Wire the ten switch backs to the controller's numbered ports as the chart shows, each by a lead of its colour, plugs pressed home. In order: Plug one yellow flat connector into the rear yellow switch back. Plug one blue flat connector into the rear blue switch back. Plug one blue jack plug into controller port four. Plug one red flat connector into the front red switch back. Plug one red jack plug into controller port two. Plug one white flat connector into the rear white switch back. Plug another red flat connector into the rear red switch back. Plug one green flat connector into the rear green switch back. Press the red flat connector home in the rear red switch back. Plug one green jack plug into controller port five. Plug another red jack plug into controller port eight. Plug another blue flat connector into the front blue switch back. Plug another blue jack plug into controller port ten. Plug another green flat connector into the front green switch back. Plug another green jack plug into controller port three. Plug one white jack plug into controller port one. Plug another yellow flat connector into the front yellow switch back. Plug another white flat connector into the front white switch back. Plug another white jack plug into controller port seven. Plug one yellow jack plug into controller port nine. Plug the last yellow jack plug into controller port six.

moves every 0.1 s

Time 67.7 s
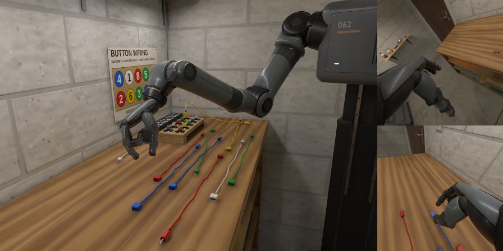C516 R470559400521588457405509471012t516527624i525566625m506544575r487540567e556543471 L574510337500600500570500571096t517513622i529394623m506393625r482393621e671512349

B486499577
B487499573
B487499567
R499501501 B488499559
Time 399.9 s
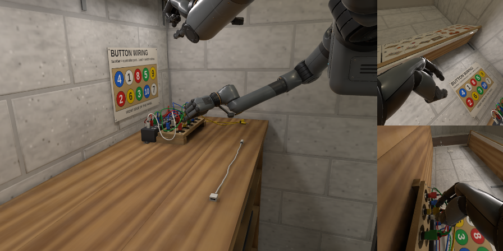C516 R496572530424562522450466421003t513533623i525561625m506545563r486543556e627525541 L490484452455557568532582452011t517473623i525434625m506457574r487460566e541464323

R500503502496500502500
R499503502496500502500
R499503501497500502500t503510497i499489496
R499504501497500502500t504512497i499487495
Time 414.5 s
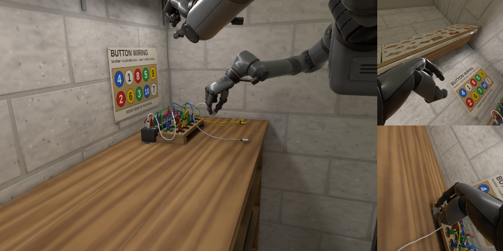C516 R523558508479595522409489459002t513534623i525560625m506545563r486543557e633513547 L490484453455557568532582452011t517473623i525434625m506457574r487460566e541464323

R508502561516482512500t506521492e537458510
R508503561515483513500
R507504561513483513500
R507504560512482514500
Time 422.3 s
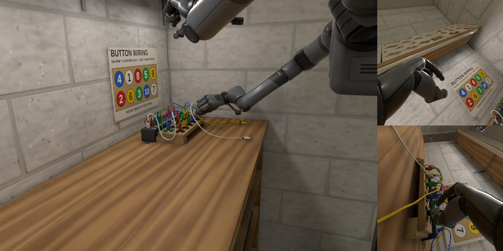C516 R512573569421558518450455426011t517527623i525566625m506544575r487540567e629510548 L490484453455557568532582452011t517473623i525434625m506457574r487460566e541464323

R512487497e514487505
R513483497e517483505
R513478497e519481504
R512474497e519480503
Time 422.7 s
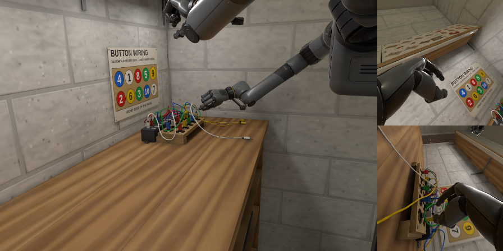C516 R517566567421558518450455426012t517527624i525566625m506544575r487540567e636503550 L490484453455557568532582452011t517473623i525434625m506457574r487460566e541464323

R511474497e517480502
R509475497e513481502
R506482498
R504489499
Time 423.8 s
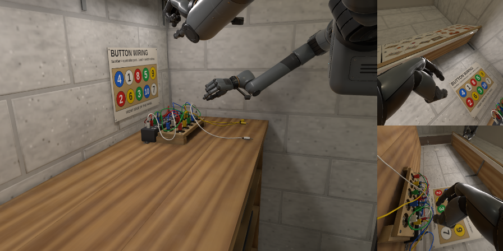C516 R521555566421558518450455426012t517527624i525566625m506544575r487540567e643494551 L490484453455557568532582452011t517473623i525434625m506457574r487460566e541464323

Rt500490502i501512503
Rt500477502i502523502
Rt500469499i503532498
Rt500471496i502526496
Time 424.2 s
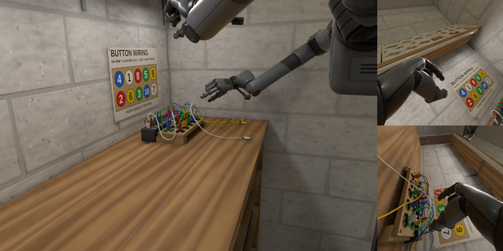C516 R521555566421558518450455426053t517500625i528595626m506544575r487540567e643495551 L490484453455557568532582452011t517473623i525434625m506457574r487460566e541464323

hold
hold
Ri500502500
hold
R500500500
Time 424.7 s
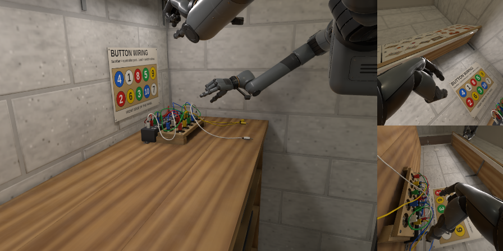C516 R521555566421558518450455426071t517487622i529605624m506544575r487540567e643495551 L490484453455557568532582452011t517473623i525434625m506457574r487460566e541464323

R500499500500501500500t500509502i499492502
R501496499501503499500t500515502i499487502
R502490497501506497500t500516497i498486499
R504484493502512493500t500512494i499490496
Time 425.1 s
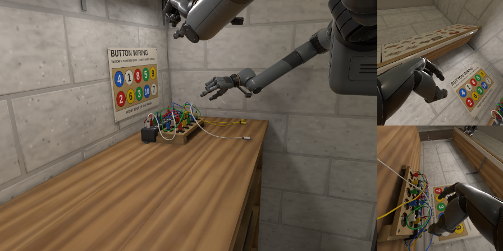C516 R522552566424560524443457430047t517504622i528590625m506544575r487540567e645493551 L490484453455557568532582452011t517473623i525434625m506457574r487460566e541464323

R506481488502515489500t500511487i499491490
R508484482501514486500t500512487i499489485
R509488481500513486500t500511491i499489489
R511491484499513485500t500510496i499490494
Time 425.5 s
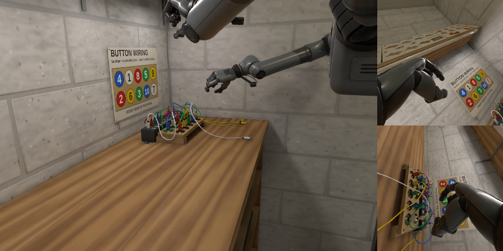C516 R525547559441572538425469441027t517517609i527577610m506544575r487540567e655496547 L490484452455557569532582453011t517473623i525434625m506457574r487460566e541464323

R514495483498513481500t500510499i499490499
R516502476495511476500t500509499i499489499
R518509473492506473500t501501499i500498499m500500499r500500499
R519514474489502472500t501495500i500498500m500499500r500501500e480482509
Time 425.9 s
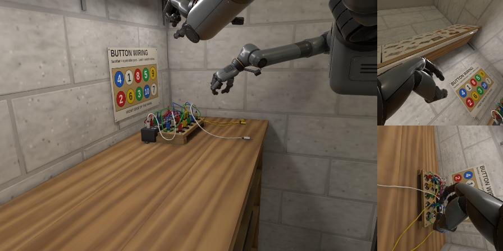C516 R534549549479591537411498455013t517526607i526567609m506544575r487540566e654494548 L490484452455557568532582452011t517473623i525434625m506457574r487460566e541464323

R518517476487497473500t500498500i500498500e478495507
R517519478485493474500t500502500e478507505
R516520480483489476500t500504500
R513522482482486478500t500504500r500499500
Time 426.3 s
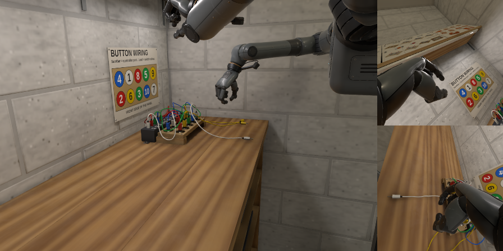C516 R543558539512598516420518443011t518526608i526564609m506543575r487541567e644495550 L490484453454557568532582452011t517473623i525434625m506457574r487460566e541463323

R510523484482483481500t500503499i500496499m500500499
R508524486482481483500t500507498i499492497m500500497r500500497
R508526488482481485500t499500500i500500501m500501500r500501500
R507528490483481487500t499500501r500500501
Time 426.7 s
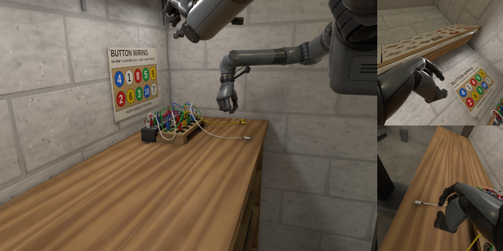C516 R547568533534594497444517419006t517530607i525560608m506544574r487541566e631505550 L490484452455557568532582452011t517473623i525434625m506457574r487460566e541463323

R507530490485484489500t500498501i500505502m500500502
R507531489489488491500i500502500
R508529490494492494500
R507525491497496497500
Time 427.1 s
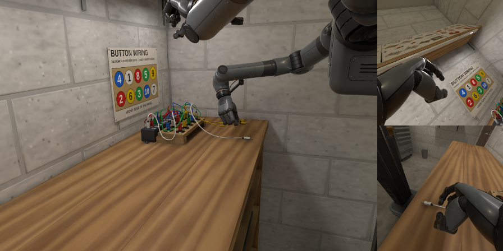C516 R550580528545589490459511409008t517529607i525564609m506544575r487540567e621514546 L490484453455557568532582452011t517473623i525434625m506457574r487460566e541463323

R505518493
R504511496
R502505499
hold
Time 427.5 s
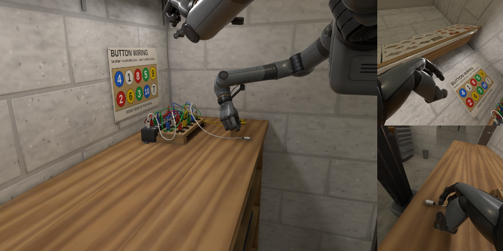C516 R552585526546588490460510409008t517529607i525564609m506544575r487540567e621517544 L490484453455557568532582452011t517473623i525434625m506457574r487460566e541463323

hold
hold
R502501496
R504503492
R507506488500501500500
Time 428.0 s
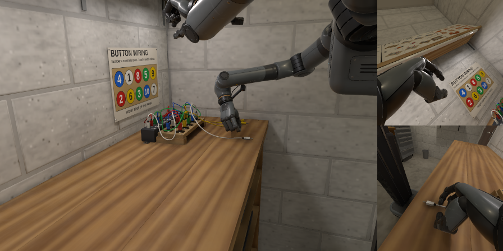C516 R553586525546588490460510409008t517529607i525564609m506544575r487540567e622517544 L490484453455557568532582452011t517473623i525434625m506457574r487460566e541463323

R510508484501502500500
R510510483501502500500
R509511484500502500500
R506511490
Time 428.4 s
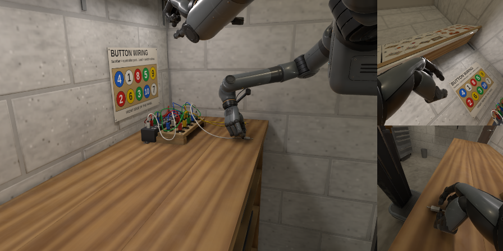C516 R557590518545588489457511410008t517529607i525564609m506544575r487540567e626519544 L490484452455557568532582452011t517473623i525434625m506457574r487460566e541463323

R503510495
R501508498
R500506500
hold
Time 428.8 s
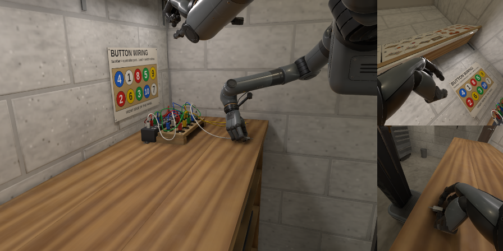C516 R558593517546588489457511410008t518529607i525564609m506544575r487540567e626520543 L490484453455557568532582452011t517473623i525434625m506457574r487460566e541463323

hold
hold
hold
Rt500505500i500495500
hold
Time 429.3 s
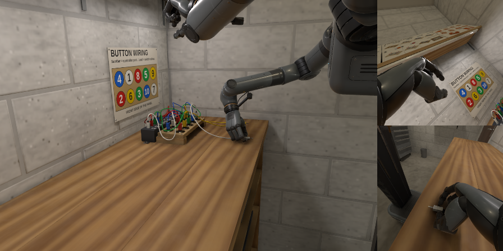C516 R558594517545588489457511410007t518530607i525562609m506544575r487540567e626520543 L490484452455557568532582452011t517473623i525434625m506457574r487460566e541463323

Ri500495500
Ri499495500
Rt500500499i500497498m500500499r500500499
Rt500502499i500496498m500500498r500500498
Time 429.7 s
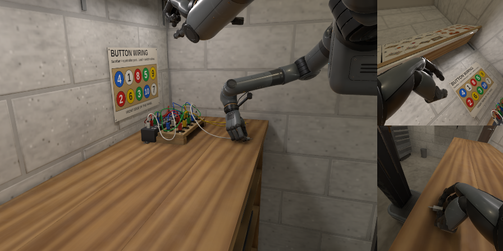C516 R558593517545588489457511410002t518532607i525558609m506544575r487540567e626520543 L490484452455557568532582452011t517473623i525434625m506457574r487460566e541463323

R500501500t500503499i500496498m500500497r500500497
R500503500m500500497
hold
Rr500501499
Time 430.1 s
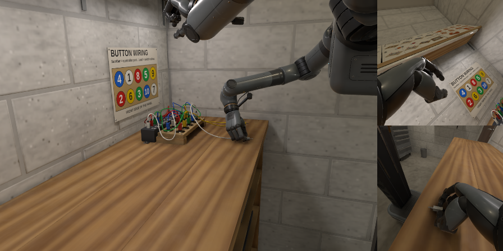C516 R558594517545588489457511410001t518532607i525557608m506544572r487540564e626520543 L491484452455557568531582453011t517473623i525434625m506457574r487460566e541463323

R500503500m500500499
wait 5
R501500500
R500496500
R499487501
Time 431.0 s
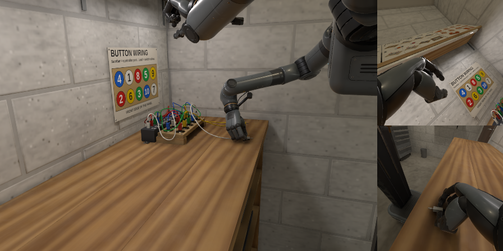C516 R558593517545588489457511410001t517533607i525556608m506544571r487541563e627520543 L490484453455557568532582452011t517473623i525434625m506457574r487460566e541463323

R497477502501501501500t501504499i500496499
R492466505502503502500t501505498i500496498m500500499r500500499e504483509
R487458509502505503500t501506498i500495498m500500497r500500497e502480510
R482452513503506503500t501507498i499494497e500479509
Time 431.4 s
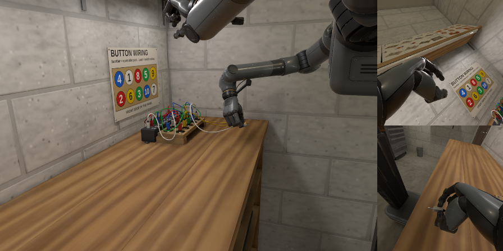C516 R553577520542590489452512413000t517533607i525556609m506544569r487541561e628514547 L490484452455557568531582452011t517473623i525434625m506457574r487460566e541464323

R478449515504508503500m500500497r500500497
R475450516505509504500m500500497r500501497
R474452518506510505500m500500497
R471460521506513507500r500501498
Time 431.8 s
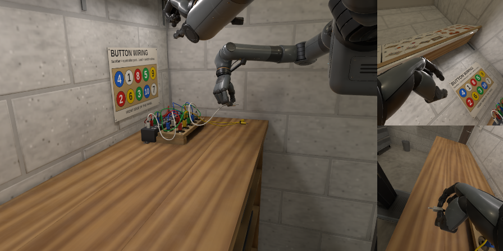C516 R541556527534594491439515422000t517534608i525556609m506544565r487542558e626505550 L490484452455557568532582452011t517473623i525434625m506457574r487460566e541464323

R467471523506517510500m500501498
R463482526507520513500t502508496i499492495
R461491527508522514500t502507497i499493496
R459496528510524514500t502509496i499492495
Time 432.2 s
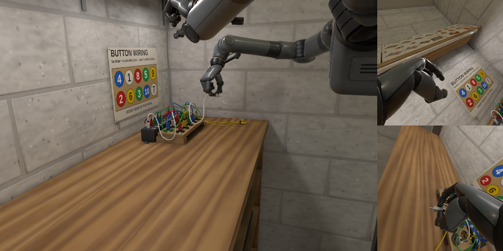C516 R527549537517598494419510442000t517534608i525556609m506545564r486542557e625503550 L490484453455557568532582452011t517473623i525434625m506457574r487460566e541464323

R458499528511525514500t502510495i499490494e497500500
R457499528513525514500t502511494i499489493e492502499
R457499528515525512500t503513494i499488493e486508496
R456499526516525511500t503513493i499487492
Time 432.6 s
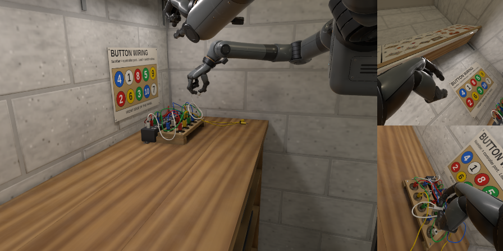C516 R506548552497599512402500481000t517534607i525556609m506545564r486542557e620504549 L490484453454557568531582452011t517473623i525434625m506457574r487460566e541464323

R456500526517525510500t503514493
R456501526517524508500
R456502525517523506500
R458507522516521505500
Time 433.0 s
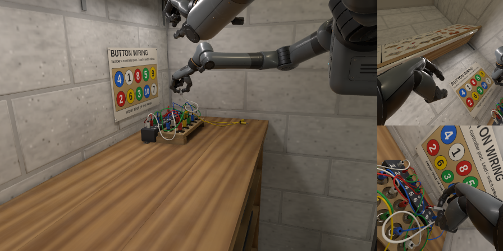C516 R486548564496593536402490514000t517534607i525556609m506545564r486542557e604510543 L490484453454557568532582452011t517473623i525434625m506457574r487460566e541464323

R462513519514517503500
R469522516510511501500
R475530513507506501500
R482535510504503501500
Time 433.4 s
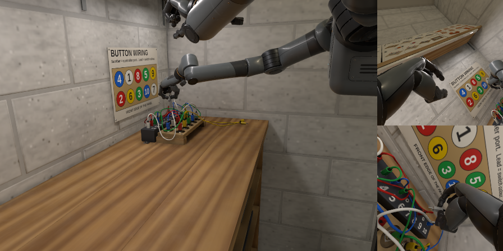C516 R475556571501588547405486527000t517534607i525556609m506545564r486542557e587513532 L490484452454557568532582452011t517473623i525434625m506457574r487460566e541464323

R488535506
R493530503
R496524501
R499516500
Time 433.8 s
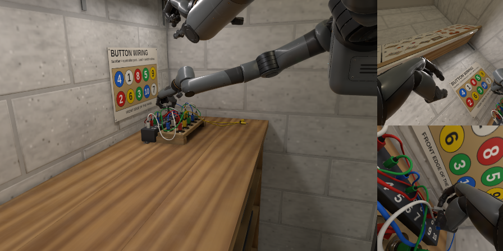C516 R471568573501588548405486528000t517534607i525556609m506545564r486542557e580515524 L490484453455557568532582452011t517473623i525434625m506457574r487460566e541464323

R500509500t504512494i499488492r500501499
R500504500t503508496i499492495
Rt501507497i499493496
R501501499
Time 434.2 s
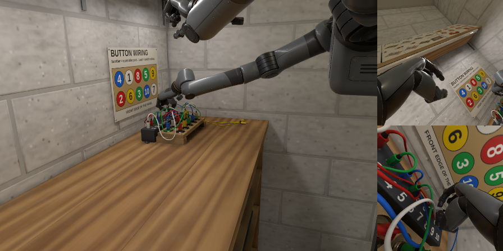C516 R471570573500588548405485528000t517534607i525556609m506545564r486543556e579516523 L490484453455557568532582452011t517473623i525434625m506457574r487460566e541464323

hold
hold
hold
R500499500e500493505
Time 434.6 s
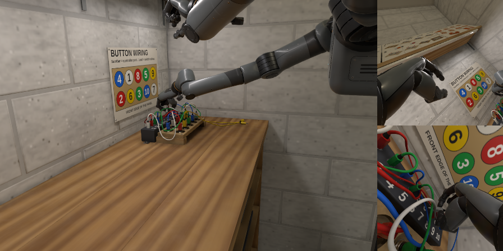C516 R471571573500588548405485528000t516534607i525556610m506545564r486543556e580516523 L490484453455557568532582452011t517473623i525434625m506457574r487460566e541464323

R499499500e500488508
Ri499492496e499487508
Re499487508
Re499485507
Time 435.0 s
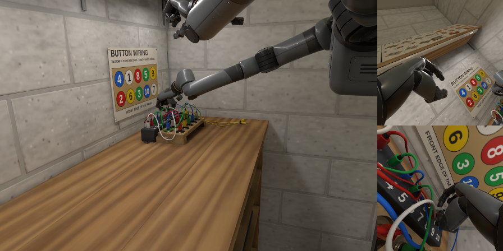C516 R471570573501588548405485528000t516534608i525556610m506545564r486543556e579510527 L490484453455557568532582452011t517473623i525434625m506457574r487460566e541464323

R500499500e498485506
Re497485505
R500500498502500500500e498490503
R501501495508501501500e501498501
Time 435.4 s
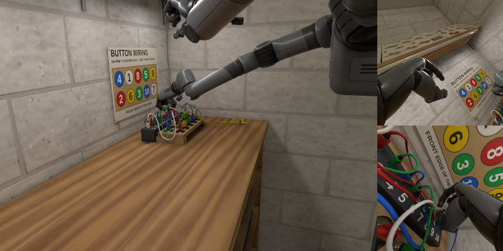C516 R471570572501586551405485527000t516534608i525556610m506545564r486543556e579505529 L490484453455557568531582452011t517473623i525434625m506457574r487460566e541464323

R503503493512501501500e502504500
R503505492513501501500t502508497e500507497
R502505494512501501500t502507497e498508495
R499504496508501501500
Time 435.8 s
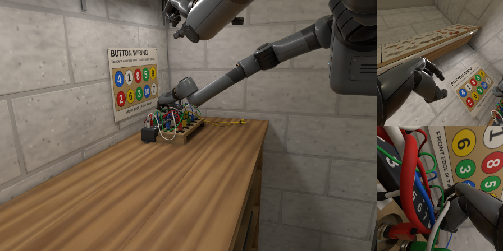C516 R472572570500576565406479526000t516534608i525556610m506545564r486543556e579507528 L490484453455557568532582452011t517473623i525434625m506457574r487460566e541464323

R497503500504501501500
R494502503
R492501504
R491500504
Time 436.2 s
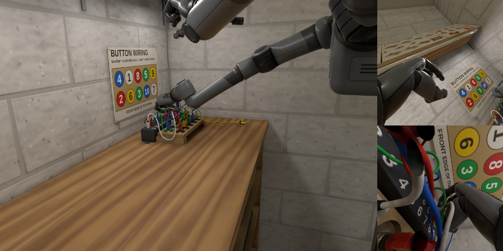C516 R469573571500575567406477526000t516534608i525556610m506545564r486543556e576509523 L490484453455557568532582452011t517473623i525434625m506457574r487460566e541464323

R490501505
R490501505
R493503503500500499500t502509497i499491495e487507473
R496505501t502510496i499490494e489503477
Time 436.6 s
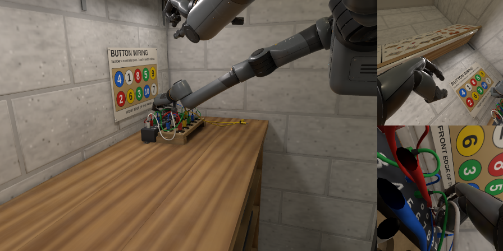C516 R465573573501575567406478526000t515534608i525555610m506545564r486543556e570512513 L490484452455557568532582452011t517473623i525434625m506457574r487460566e541464323

R495499501t503512495i499489493e492500482
R495494502501500501500e496499492
R501499502t503510496i499490494e501497506
R506501502500501499500t503507497i499492495e506490521
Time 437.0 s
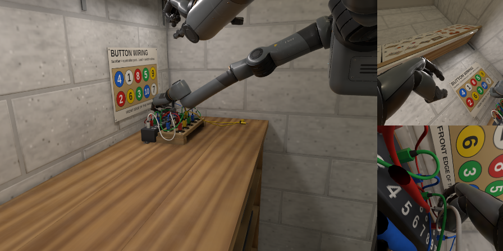C516 R465573574501574567406478526000t515535608i525556610m506545564r486543556e568512510 L490484452455557568532582453011t517473623i525434625m506457574r487460566e541464323

R506492500500500500500e511484533
R507485498t503508497e516483537
R511487497t503509496i499490494
R512495497500500501500t503511495i499489493
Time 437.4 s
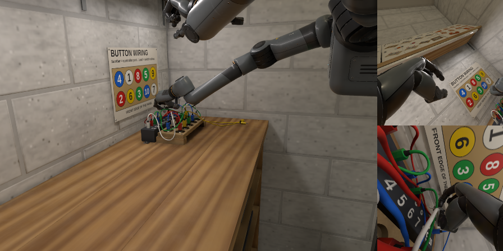C516 R469569573500574567406478525000t516535608i525556610m506545564r486543556e574505524 L490484453455557568531582452011t517473623i525434625m506457574r487460566e541464323

R509499497t503512494i499487492
R505501498i499488492
Rt503508497i500491495
Rt503507497
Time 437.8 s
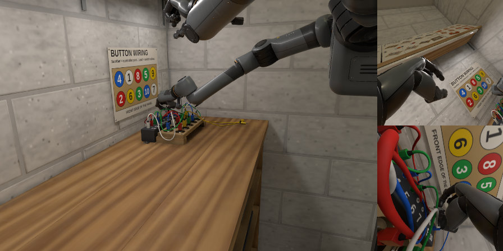C516 R471569572500574567406477526000t516535608i525556610m506545564r486543556e577504528 L490484453455557568532582452011t517473623i525434625m506457574r487460566e541464323

hold
R501502500502500500500i499492495
R503509499508500500500
R503513498510501500500
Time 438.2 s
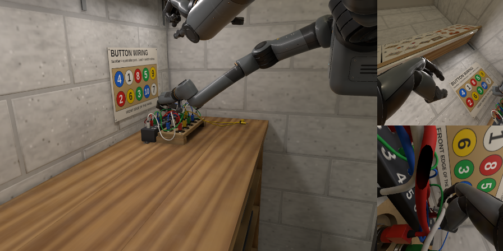C516 R471571572500571571406476525000t516535608i525556610m506545564r486543556e577505526 L490484452455557568531582452011t517473623i525434625m506457574r487460566e541464323

R500510499506500500500
R499504503
R499502505501500501500
R500502505
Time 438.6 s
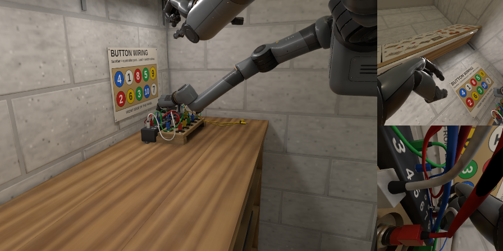C516 R471573573500566575406474523000t516535608i525556610m506545564r486543556e575509523 L490484452455557568532582452011t517473623i525434625m506457574r487460566e541464323

R500503501500500500500
R500504500t502508497i499491495
R501504499t503509496i499490494
R502503498
